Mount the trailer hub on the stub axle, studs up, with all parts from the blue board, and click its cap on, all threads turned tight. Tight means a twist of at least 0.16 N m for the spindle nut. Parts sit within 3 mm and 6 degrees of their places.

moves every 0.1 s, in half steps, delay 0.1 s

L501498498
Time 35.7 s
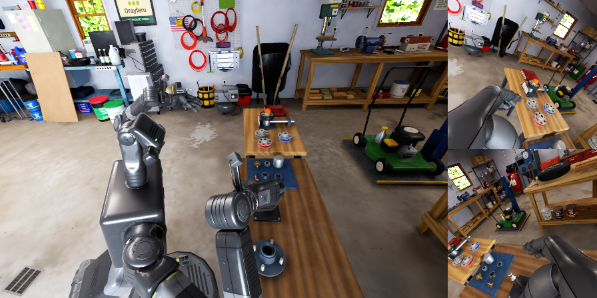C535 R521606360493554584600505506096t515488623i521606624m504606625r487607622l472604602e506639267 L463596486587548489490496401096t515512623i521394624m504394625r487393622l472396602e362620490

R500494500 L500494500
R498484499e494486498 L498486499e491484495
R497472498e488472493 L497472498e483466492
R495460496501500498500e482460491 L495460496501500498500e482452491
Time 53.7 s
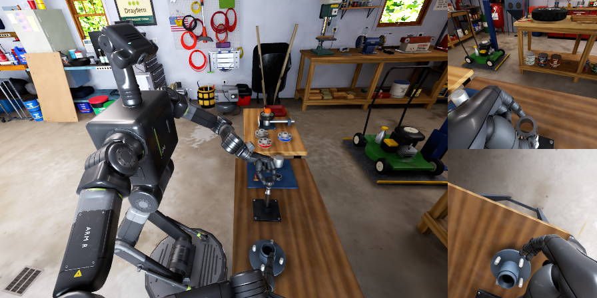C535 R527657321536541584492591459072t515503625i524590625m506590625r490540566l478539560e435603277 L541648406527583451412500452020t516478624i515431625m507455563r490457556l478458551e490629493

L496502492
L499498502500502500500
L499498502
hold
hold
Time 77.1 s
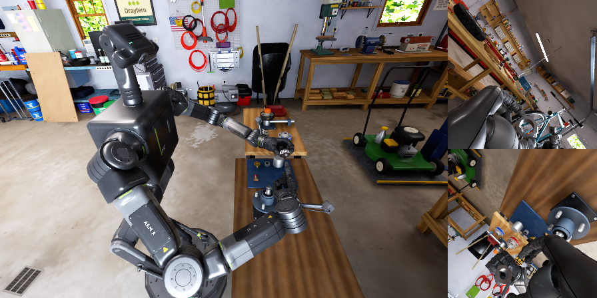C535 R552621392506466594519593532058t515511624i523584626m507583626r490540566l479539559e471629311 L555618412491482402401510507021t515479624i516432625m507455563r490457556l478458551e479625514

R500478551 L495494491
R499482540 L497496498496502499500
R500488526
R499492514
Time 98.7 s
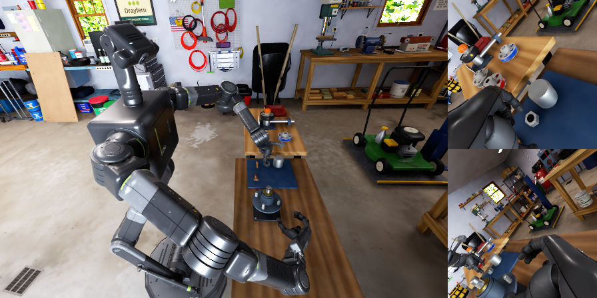C535 R553662369472517594596500528055t515512625i523582626m507582625r490540566l479540559e488604311 L553676477501600498455499411037t515489625i515417626m506457575r490460566l478461559e498590510

L501510511
hold
hold
hold
hold
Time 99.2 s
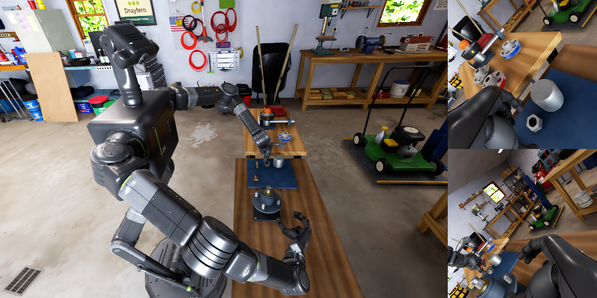C535 R553662368472517595596500528055t515512625i523582626m507582625r490540566l479540559e488603311 L553678479500600499457499410037t515489625i515417626m506457575r490460566l478461559e498592510

hold
L498496499
hold
hold
L498498499
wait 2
L499502504t500496500i500504500
L501508508
L504520514500502500500i500504500
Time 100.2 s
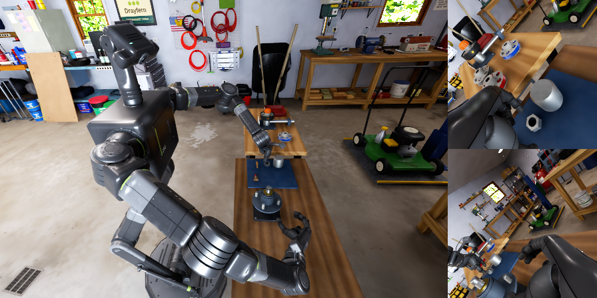C535 R553662368472517594596500528055t515512625i523582626m507582625r490540566l479540559e488604311 L553678479500600499457499410036t515488625i515418626m506457575r490460566l478461559e498592510

L505530517500504500500t500500499i500501500
L503536515500504500500t500495499i500506499m500500498r500500499
L501534511500504500500t500498500i500502500m500500499r499500500
L502526507r499500500
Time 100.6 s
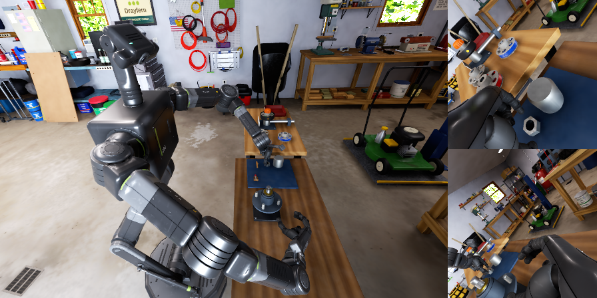C535 R553662368472517594596500528055t515512625i523582626m507582625r490540566l479540559e488604311 L554684482500600499456499410030t515485624i515423625m506457574r490460566l478461559e498595510

L500518503m500500501r500500501
Lr501500500
hold
hold
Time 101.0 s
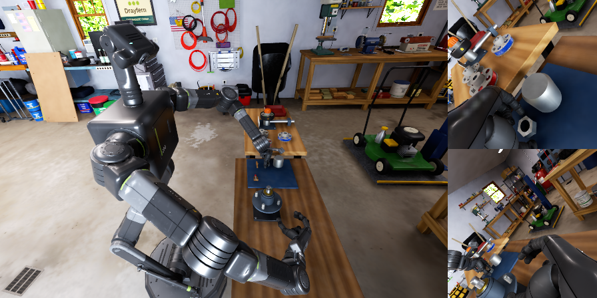C535 R553662369472517594596500528055t515512625i523582626m507582625r490540566l479540559e488603311 L555688483500600499455499411029t515484625i515423626m506457574r490460566l478461559e498598509

Lt500496500i500505500
Lt500495500i500506500
Lt500495500i500506500
Lt500495500i500506500
Lt500496500i500506500
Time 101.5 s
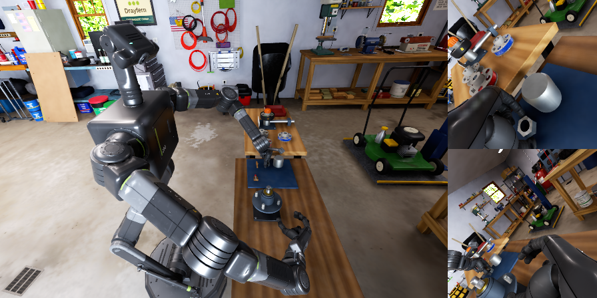C535 R553662368472517594596500528055t515512625i523582626m507582625r490540566l479540559e488603311 L555688483500600499455499411022t515479625i515428626m506457574r491460566l478461559e498598509

Lt500495500i500507500
Lt500495500i500507500
Lt500499499i500503499
L497500500t500491498i501510497m500500499r500500499
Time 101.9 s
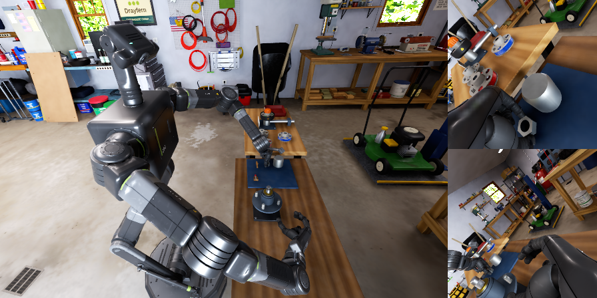C535 R553662368472517595596500528055t515512625i523582626m507582625r490540566l479540559e488604311 L555688483500600499455499411015t515475625i515434626m506457574r491460566l478461559e498598509

Lt501483495i503517494m500500497r500500497l501500497
L498496499t502478494i504520493
L498492499i503520493m500500497r500500497
L498480496500502500500m500500497r500500497l501500498e500486503
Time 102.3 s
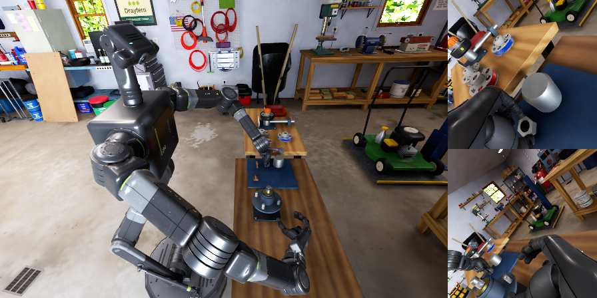C535 R553662368472517594596500528055t515512625i523582626m507582625r490540566l479540559e488604311 L555688483500600499455499411013t515474624i516436625m506457572r491460564l479461557e498598509

L496460492501506498500m500500497l500500498e502470507
L495436481501510498500m500500497r499500497l500500498
L491418460500516500500m500500497l500500498
L487408439499522502500m500500497r500499497l500499498
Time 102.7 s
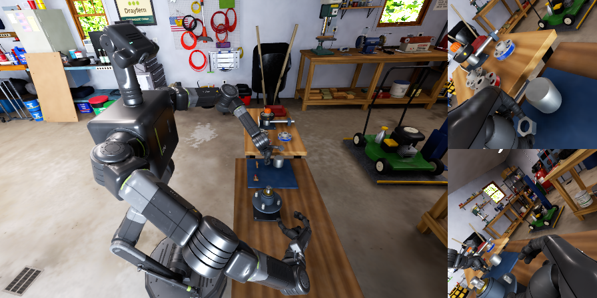C535 R553662369472517594596500528055t515512625i523582626m507582625r490540566l479540559e488604311 L555682481500600500452500413013t515474624i515436625m506456568r490460560l479461555e498593511

L483412418500528500500
L480424403500532500500m500500497r500499498l500499498e519460476
L478434389500534500500
L478442383500534500500
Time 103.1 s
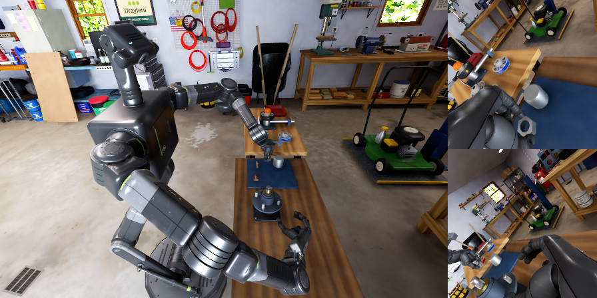C535 R553662368472517594596500528055t515512625i523582626m507582625r490540566l479540559e488604311 L552665466500600500437500423013t515474624i515436625m507456565r490459557l479460552e499585510

L476452382500534500500m500499499r500499499l500499499
L476458379499536502500e530482437
L476462379499536502500e529478431
L476466376500536500500m500499500r499498499e528484423
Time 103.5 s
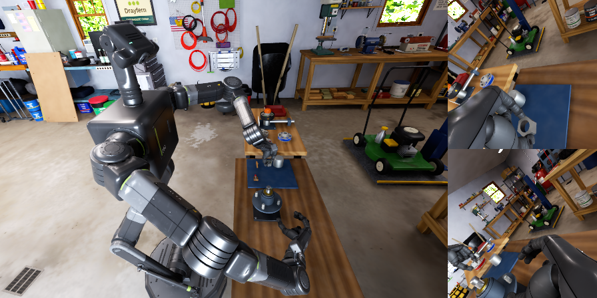C535 R553662368472517595596500528055t515512625i523582626m507582625r490540566l479540559e488603311 L548655442500600500420500440013t515474624i515436625m507456563r490458556l478459551e505581499

L474474378500536500500e524492422
L476476379498538499500e519492421
L479484391498536499500e514494427
L481490408498532499500e510496439
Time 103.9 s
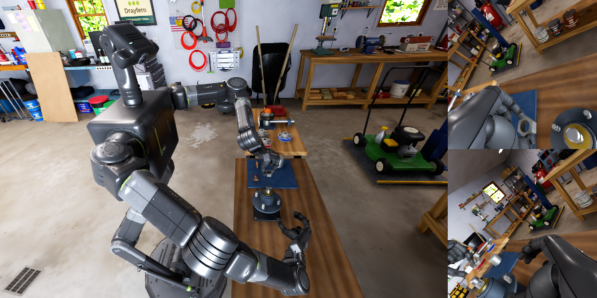C535 R553662368472517595596500528055t515512625i523582626m507582625r490540566l479540559e488603311 L543650418500600500408500462014t515474624i515436625m507455563r490457555l478458551e510578483

L487496439499524502500
L492496465499516502500
L496496486
L497498498498504499500
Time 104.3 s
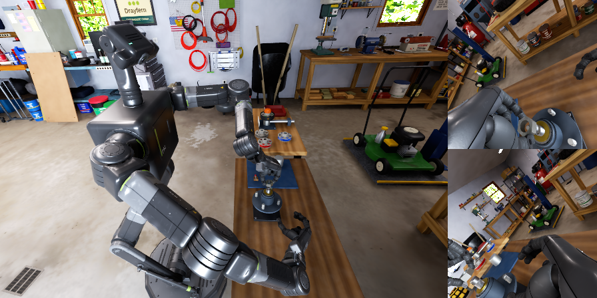C535 R553662368472517595596500528055t515512625i523582626m507582625r490540566l479540559e488603311 L541649403499600500402499479014t515474624i515436625m507455563r490457555l478458551e512578474

hold
hold
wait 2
L498498503
L496498505
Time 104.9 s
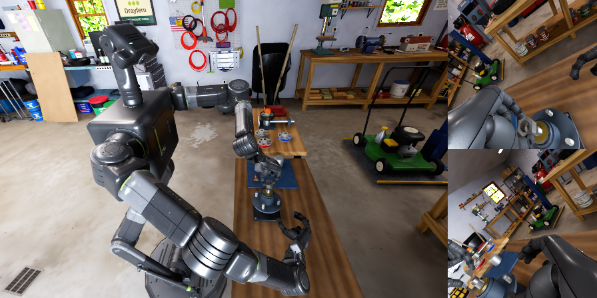C535 R553662368472517595596500528055t515512625i523582626m507582625r490540566l479540559e488603311 L541649403500600500402500481014t515474624i515436625m507455563r490457555l478458551e512578474

hold
hold
hold
L499500502
L499504502
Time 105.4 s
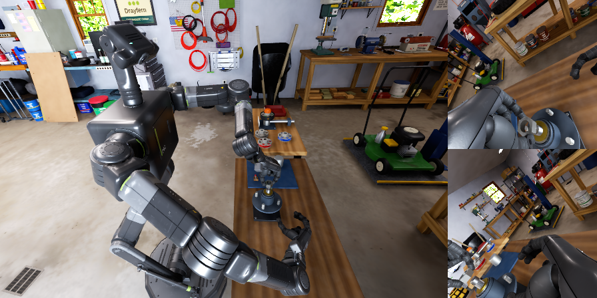C535 R553662368472517595596500528055t515512625i523582626m507582625r490540566l479540559e488603311 L541649403500600500402500481014t515474624i515436625m507455563r490457555l478458551e512578475

L498512503
L498516503
L498520503
L499520502
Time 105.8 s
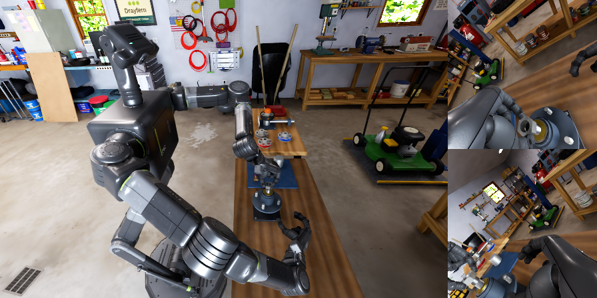C535 R553662368472517595596500528055t515512625i523582626m507582625r490540566l479540559e488603311 L541652403500600500402500481014t515474624i515436625m507455563r490457555l478458551e512579474

L498522503
L498518503
L498512503
L499508502500502500500
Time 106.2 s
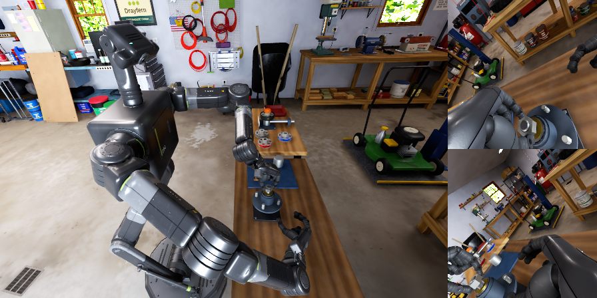C535 R553662368472517595596500528055t515512625i523582626m507582625r490540566l479540559e488603311 L541656403500600500402500481014t516474624i515436625m507455563r490457555l478458551e512582474

L499502502500518500500
L498500503500540500500e496488530
L499500502500568500500
L499500502500590500500e489476565
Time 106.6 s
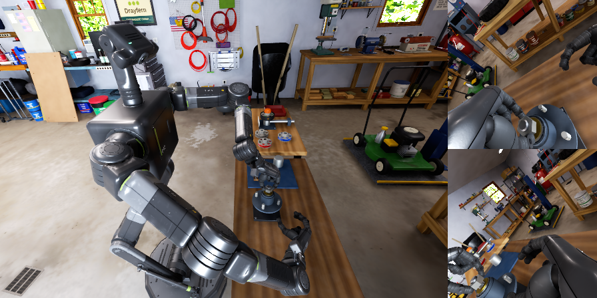C535 R553662368472517595596500528055t515512625i523582626m507582625r490540566l479540559e488603311 L541656403500600500400500498013t516474624i515436625m507455563r490457555l478458551e511582477

L496500502499600502500
L496500502499602502500e488472554
L496502502499592502500
L494502501498578499500e495456506
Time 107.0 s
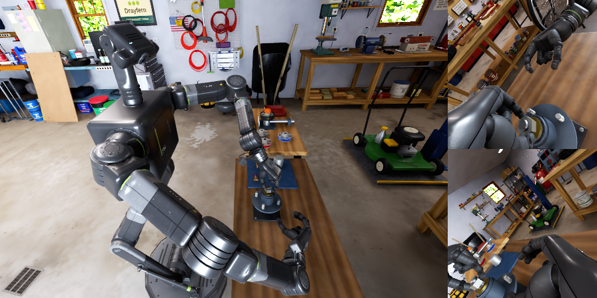C535 R553662368472517595596500528055t515512625i523582626m507582625r490540566l479540559e488604311 L541657403499600501420499560013t516473624i515435625m507455563r490457555l478458551e509577488

L493502502499570502500
L496500502500560500500
L499500502498550499500
L499500502498546499500e499544520
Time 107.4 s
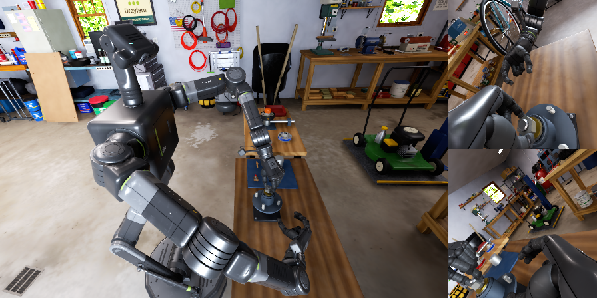C535 R553662368472517595596500528055t515512625i523582626m507582625r490540566l479540559e488603311 L541657403500600501455499589013t516473624i515435625m507455563r490457555l478458551e508568488

L496500502499546502500e499578527
L496500502499546502500e496594528
L496500502499548502500
L496500502500538500500
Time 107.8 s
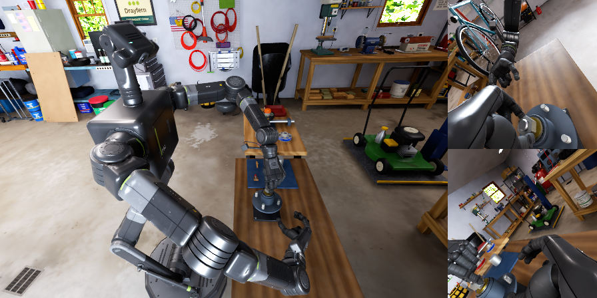C535 R553662368472517595596500528055t515512625i523582626m507582625r490540566l479540559e488603311 L541657403500600500484500599013t516473624i515435625m507455563r490457555l478458551e508579492

L496500502500522500500t500481494
hold
hold
Lt500482495
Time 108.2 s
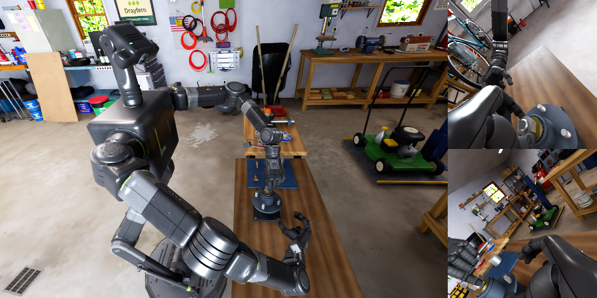C535 R553662368472517595596500528055t515512625i523582626m507582625r490540566l479540559e488603311 L541657403500600500498500600013t515473624i515435625m507455563r490457555l478458551e508585492

L496500505497500500500t500491498i501510498
L498502506493500499500t501500500i500501500
L498502509487500500500t500501500i500499500
L498504509484500500500t500502500i500499500
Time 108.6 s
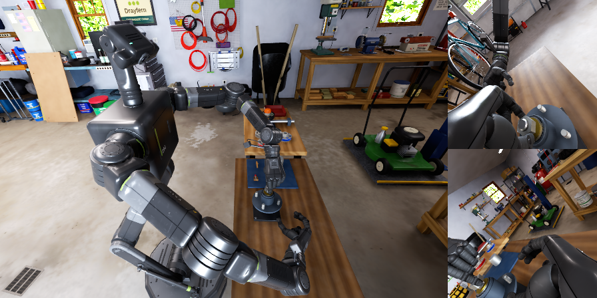C535 R553662368472517595596500528055t515512625i523582626m507582625r490540566l479540559e488603311 L541657403500600497498503600015t515474624i515433626m507455563r490457555l478458551e507586493

L497504510482500501500t500502500i500499500
L499504512481500498500t500504500i500498499
L499504512481500498500t500509500i501491499m500501505r500501502l500501501
L499504512483500499500t500513500i501486499m500501506r500502506l501502506
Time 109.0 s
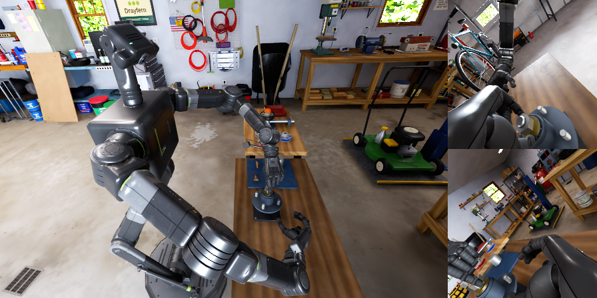C535 R553662368472517595596500528055t515512625i523582626m507582625r490540566l479540559e488603311 L541658404500599485498515599021t515477624i514428626m507455563r490457556l478458551e504593498

L497504510482500501500t500510500i501486499m500500506r500502504l500501504
L500504510482498501500i500495500m500500506r501503504l500501502
L498504509484498500500m500501505r500502504l501502503
L498504509488500499500i500503500r500501503
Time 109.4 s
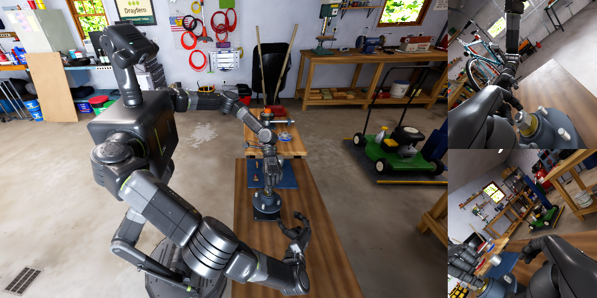C535 R553662368472517595596500528055t515512625i523582626m507582625r490540566l479540559e488603311 L541659405500596473497527596038t515488624i515416625m507456572r490460561l478460555e501600503

Lr500500502
Li500501500r500499502l500500501
Lm500500501l500499501
hold
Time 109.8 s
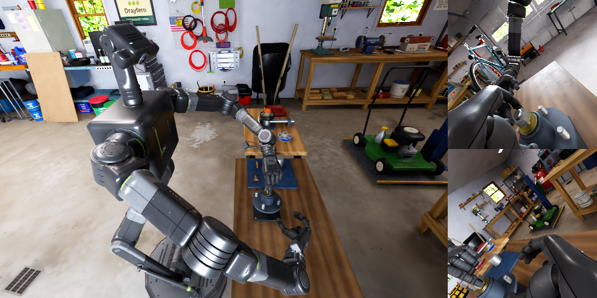C535 R553662368472517595596500528055t515512625i523582626m507582625r490540566l479540559e488603311 L541660406501595469498531595037t515489624i515418625m507457574r490460565l479462558e499603505

Ll500499501
Lr500500501
hold
L498498499
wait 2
L497496500
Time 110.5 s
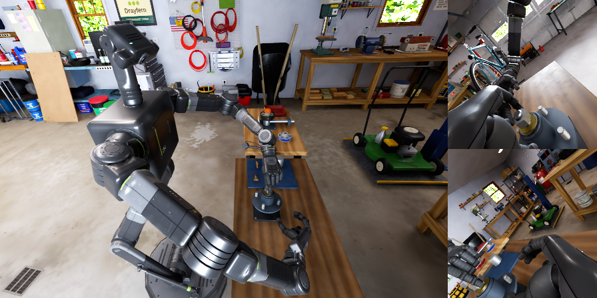C535 R553662368472517595596500528055t515512625i523582626m507582625r490540566l479540559e488604311 L541660406501595469498531595037t515489624i515418625m507457574r490460566l478461559e499603505

hold
hold
L488500516
L478500528e486494527
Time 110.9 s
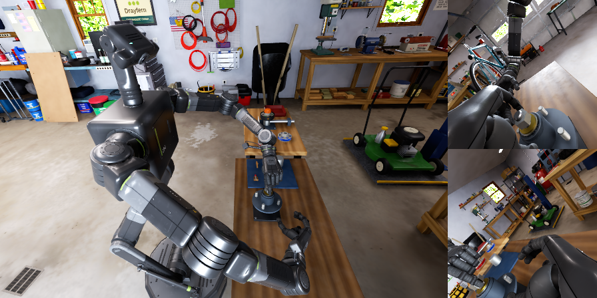C535 R553662368472517595596500528055t515512625i523582626m507582625r490540566l479540559e488603311 L540659406501595469498531595037t515489624i515418625m507457574r490460566l478461559e499603505

L477500533499500502500e484492530
L482496532
L497496533i500507500
L507494533i499509500
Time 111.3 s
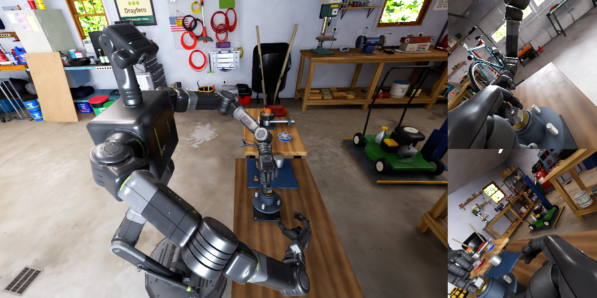C535 R553662368472517595596500528055t515512625i523582626m507582625r490540566l479540559e488603311 L536660411500595469498531595040t515489624i516412625m507457574r490460566l478461559e496602509

L520494529i498510500
L529496521i498509500
L537498509
L533500493i497499500
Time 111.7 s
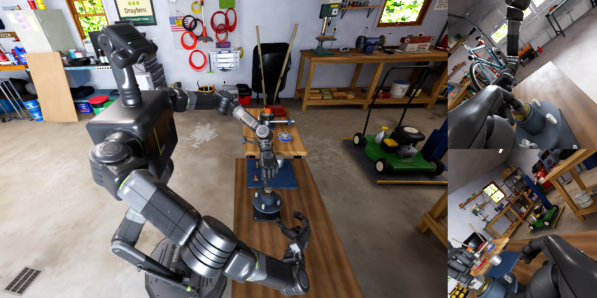C535 R553662369472517594596500528055t515512625i523582626m507582625r490540566l479540559e488604311 L539659416500595469499531595033t515489624i517424625m507457574r490460566l478461559e495602511

L523500480i497496500
L513500474i497494500
L498500470i498492500
L489502469i500491500
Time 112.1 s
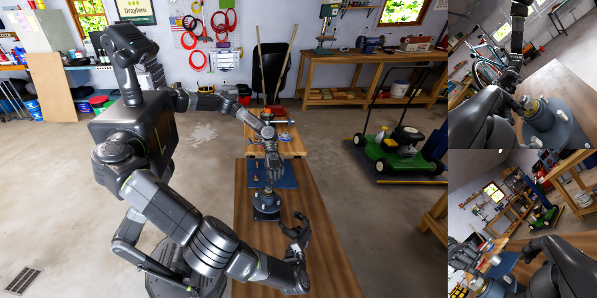C535 R553662369472517594596500528055t515512625i523582626m507582625r490540566l479540559e488604311 L544660413500595469497531595033t515489624i514425625m507457574r490460566l478461559e497603508

L477502471i500490500
L466500478i501491500
L457498489i502495500e498490509
L462496506i503501501
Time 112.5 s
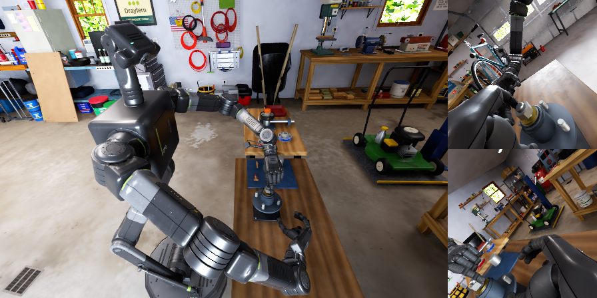C535 R553662368472517595596500528055t515512625i523582626m507582625r490540566l479540559e488603311 L542660408500595469497531595039t515489624i513412625m507457574r490460566l478461559e498604506

L472496519i502504501
L483498528i502506501
L496496530i501509501
L506496531i500510500
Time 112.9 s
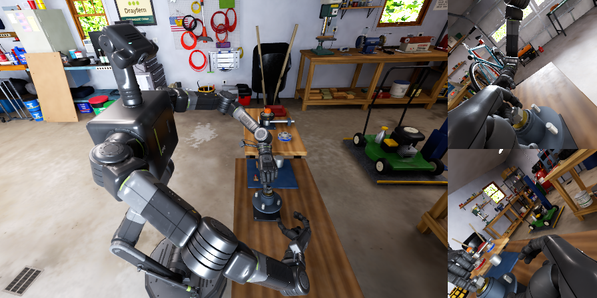C535 R553662368472517595596500528055t515512625i523582626m507582625r490540566l479540559e488603311 L536660411500595469498531595041t515489624i516409625m507457574r490460566l478461559e496602509

L517496526i499511500
L529496521i499511500
L537498509i497508500
L537500496i495502499
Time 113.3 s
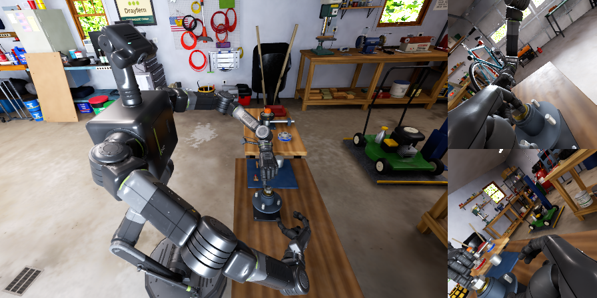C535 R553662368472517594596500528055t515512625i523582626m507582625r490540566l479540559e488604311 L539660416500595469499531595034t515489624i519424626m507457574r490460566l478461559e495603511

L525500481i497497500
L513500474i497494500
L498502470i498492500
L488502470i499491500
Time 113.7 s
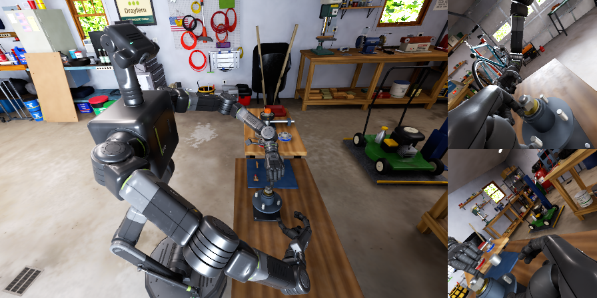C535 R553662369472517594596500528055t515512625i523582626m507582625r490540566l479540559e488604311 L545660413500595469497531595032t515489624i514426625m507457574r490460566l478461559e497604508

L475502473i500490500
L466500478i500491500e504492498
L457498489i501494500
L461496505
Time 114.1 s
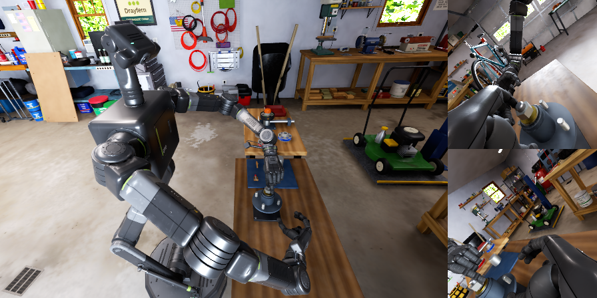C535 R554662368472517595596500528055t515512625i523582626m507582625r490540566l479540559e488603311 L542661408500595469497531595039t515489624i512412625m507457574r490460566l478461559e498604506

L471496518i503504501
L483498528i503507501
L496498530i502509501
L508496532i501510500
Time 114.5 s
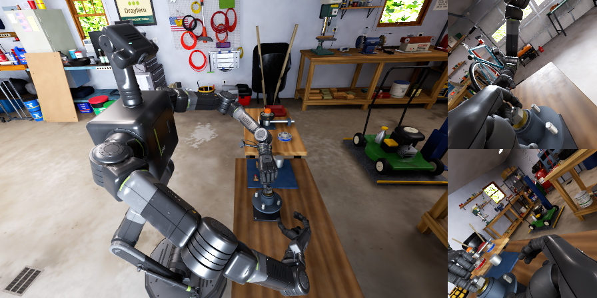C535 R553662368472517595596500528055t515512625i523582626m507582625r490540566l479540559e488603311 L536660411500595469498531595041t515489624i516410625m507457574r490460566l478461559e496602509

L519496528i499511500
L528496520i499511500
L537498509i497508500
L537500496
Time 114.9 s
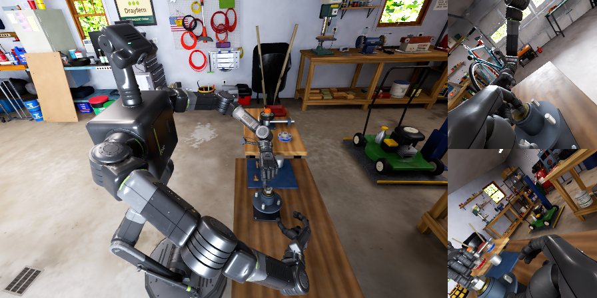C535 R553662369472517594596500528055t515512625i523582626m507582625r490540566l479540559e488604311 L539660416500595469499531595034t515489624i519424626m507457574r490460566l478461559e494603511

L525502481i497497500
L511502473i496495500
L498502470i497493500e515494478
L488502470i498491500e511494483
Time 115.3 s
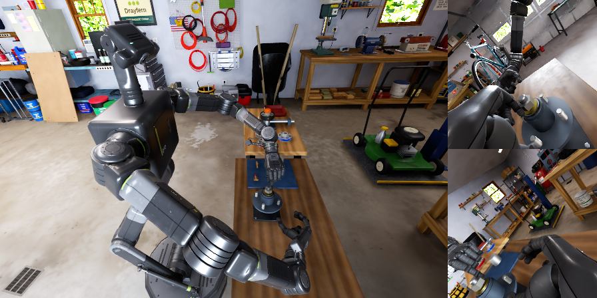C535 R553662369472517594596500528055t515512625i523582626m507582625r490540566l479540559e488604311 L545661413500595469498531595032t515489624i514426625m507457574r490460566l478461559e497604507

L475502473i499490500
L466502478i500490500
L457498489i501493500
L461496505
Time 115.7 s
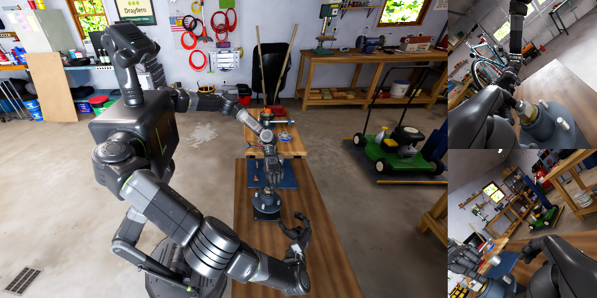C535 R554662368472517595596500528055t515512625i523582626m507582625r490540566l479540559e488603311 L542661408500595469497531595039t515489624i512412625m507457574r490460566l478461559e498603506

L471496518i503503500
L482498526i502506500
L495496532i502508500
L508496532i501510500
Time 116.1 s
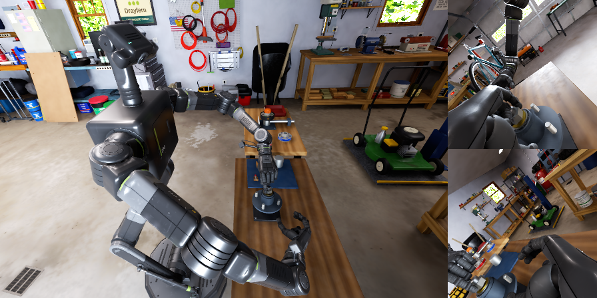C535 R553662368472517595596500528055t515512625i523582626m507582625r490540566l479540559e488603311 L536661411500595469498531595041t515489624i516410625m507457574r490460566l478461559e496603509

L519494528i499511500
L528496520i499510500
L537498509i497507500
L537500496
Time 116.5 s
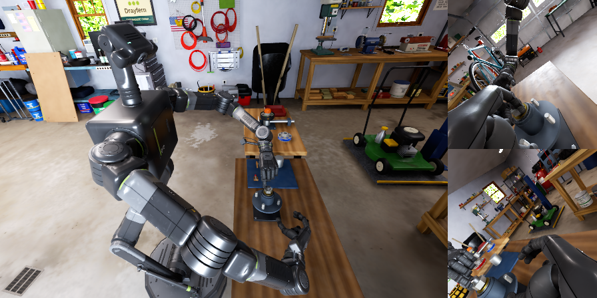C535 R553662369472517594596500528055t515512625i523582626m507582625r490540566l479540559e488604311 L539660416500595469499531595034t515489624i518423625m507457574r490460566l478461559e494603511

L523500480i497497501
L513502474i497495501
L499502469i497493500e515496478
L488502470i498491500
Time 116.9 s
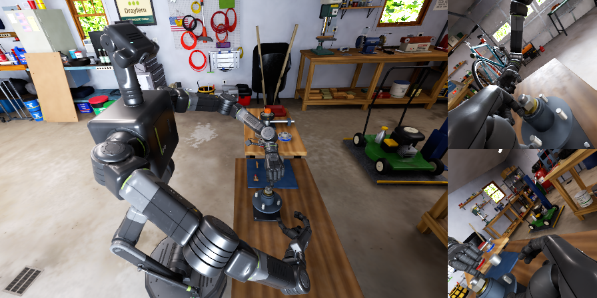C535 R553662369472517594596500528055t515512625i523582626m507582625r490540566l479540559e488604311 L545661413500595469498531595032t515489624i514426625m507457574r490460566l478461559e497604507

L475502473i499490500
L466500478i500491500
L457498489i501494500
L462496506i502500500
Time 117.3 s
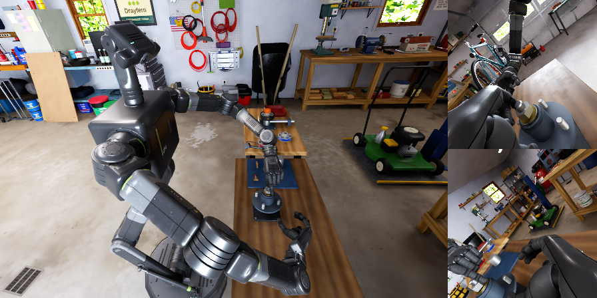C535 R554662368472517595596500528055t515512625i523582626m507582625r490540566l479540559e488603311 L542662408500595469497531595039t515489624i512412625m507457574r490460566l478461559e498603506

L472496519i503504501
L483498528i503507501
L496498530i502509500
L506496531i500511500
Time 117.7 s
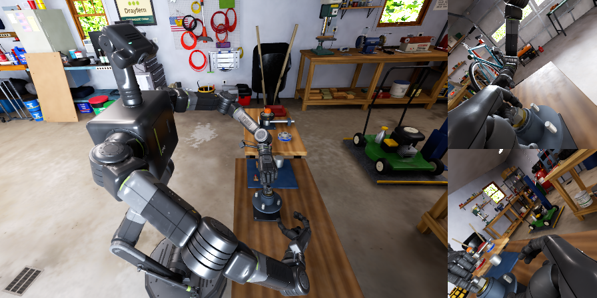C535 R553662368472517595596500528055t515512625i523582626m507582625r490540566l479540559e488603311 L537661410500595469498531595041t515489624i515409625m507457574r490460566l478461559e496603509

L519496528i499511500
L529496521i499511500
L537498509i496508499
L535500494
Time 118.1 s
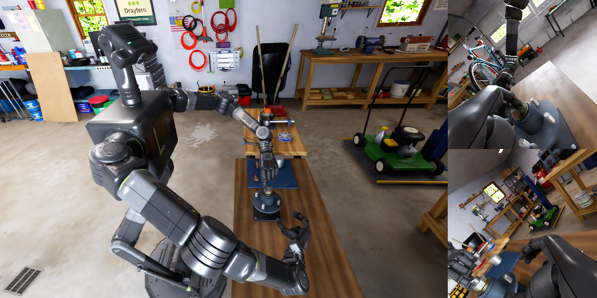C535 R553662368472517594596500528055t515512625i523582626m507582625r490540566l479540559e488604311 L539661416500595469499531595034t515489624i518424625m507457574r490460566l478461559e494604511

L522502482i497497500
L513502474i497494501e517496475
L506500464i498492501
L501500460i499490501
